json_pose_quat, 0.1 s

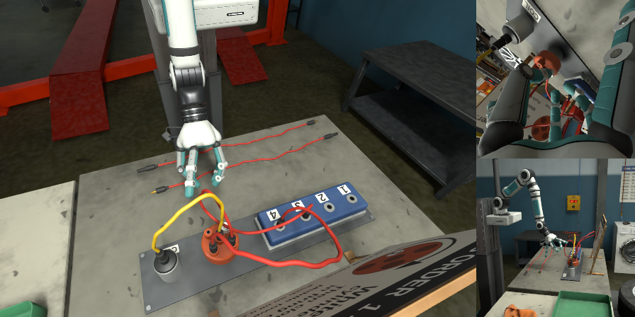R 588 -102 166, 60 -6 -80, 15 99 4, 32, tips 0 -24 147, 112 -37 129, 14 19 147, -14 19 147, -113 -37 129. Base. Camera 930 -163 637, -61 26 -75, 36 93 2
{"arm": {"position": [0.588, -0.102, 0.166], "rotation": [0.316, 0.077, 0.946, -0.006], "gripper": 0.032, "thumb": [0.000, -0.024, 0.147], "index": [0.112, -0.037, 0.129], "middle": [0.014, 0.019, 0.147], "ring": [-0.014, 0.019, 0.147], "little": [-0.113, -0.037, 0.129]}, "base": [0.000, 0.000, 0.000]}

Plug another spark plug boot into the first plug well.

{"arm": {"position": [0.576, -0.101, 0.166], "thumb": [0.000, -0.024, 0.146], "index": [0.113, -0.037, 0.129], "middle": [0.015, 0.020, 0.147]}}
